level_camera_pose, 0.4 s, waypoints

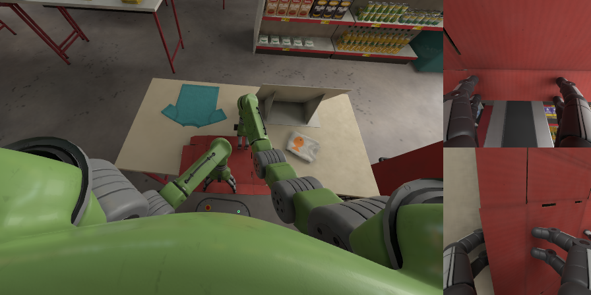R 114 760 369, -2 91 -41, -4 -41 -91, 42, tips 18 -29 131, 18 29 131, -18 29 131, -18 -29 131. L -9 746 132, -2 91 -42, 100 0 -6, 126, tips 19 74 147, 18 -74 147, -18 -74 147, -18 75 147. Base. Camera 776, 0 91 42, 100 0 0
R529690342498591459496459409042t500500500i500500500m500500500r500500500 L498687283498591458600500494126t500500500i500500500m500500500r500500500 B500500500

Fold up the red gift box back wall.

R529690342498591459495459409043 L498688282498591458600499494126t499501500i500499500r500499501
